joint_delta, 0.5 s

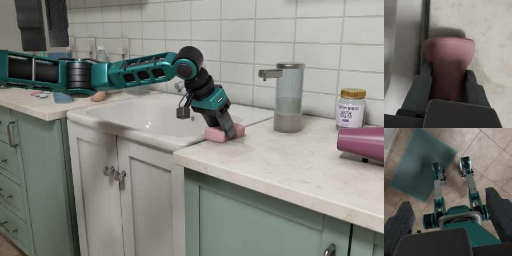R joints 131 14 -91 91 -50 98 -101, 346 0 1126, 0 0 -100, 0 -100 0, 94. L joints 70 41 -59 70 44 -83 60, 643 374 883, 43 28 -86, 60 -80 4, 40. Torso joints 119. Camera 536 -560 1145, 3 96 -26, 100 -3 -1

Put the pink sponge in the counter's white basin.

R499500500498500501499500 L524427490411481514490498
